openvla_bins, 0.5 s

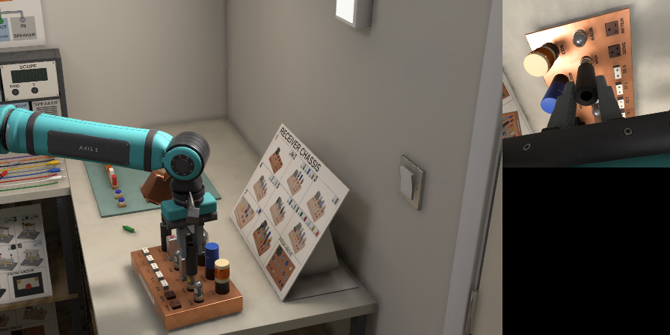R -132 179 1516, 0 90 43, -91 17 -37, 26. Base. Camera 948, 0 -91 -42

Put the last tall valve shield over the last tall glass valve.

128 137 132 128 128 128 3 128 128 128
